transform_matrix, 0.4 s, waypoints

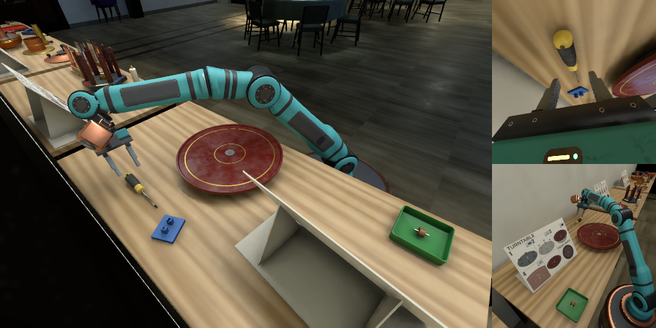R 917 -314 83, -6 53 -85, -99 -11 0, 55. Base. Camera 969 384 603, -47 -58 -67, -77 64 -2
matrix: 0.093 -0.994 -0.056 0.917 -0.844 -0.108 0.525 -0.314 -0.528 -0.002 -0.849 0.083; gripper: 0.055
base: 0.000 0.000 0.000

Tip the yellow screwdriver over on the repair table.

matrix: 0.092 -0.994 -0.056 0.920 -0.844 -0.108 0.525 -0.315 -0.528 -0.002 -0.849 0.019
